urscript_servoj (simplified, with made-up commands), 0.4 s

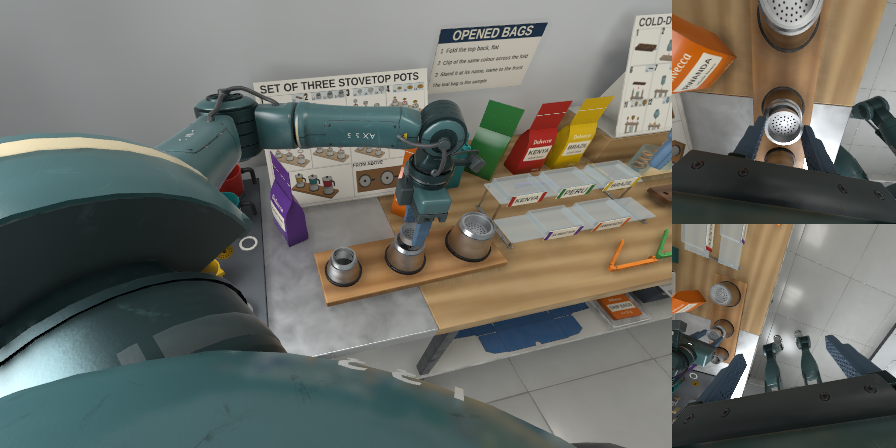R joints 121 17 -99 77 -62 97 -121, 478 -54 376, 0 0 -100, 0 -100 0, 110. L joints 70 48 -75 102 -103 92 12, 462 221 116, 1 -1 -100, -65 -76 0, 49. Torso joints 389. Base. Head 45 47. Camera 86 56 536, 48 48 -73, 71 -71 0
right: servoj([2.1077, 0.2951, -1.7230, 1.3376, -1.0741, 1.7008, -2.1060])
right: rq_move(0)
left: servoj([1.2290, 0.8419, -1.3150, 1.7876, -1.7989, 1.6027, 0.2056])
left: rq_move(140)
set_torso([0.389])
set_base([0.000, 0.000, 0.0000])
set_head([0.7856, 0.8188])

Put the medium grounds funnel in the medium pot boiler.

left: servoj([1.2117, 0.8463, -1.3218, 1.7845, -1.8129, 1.5841, 0.1996])
left: rq_move(154)
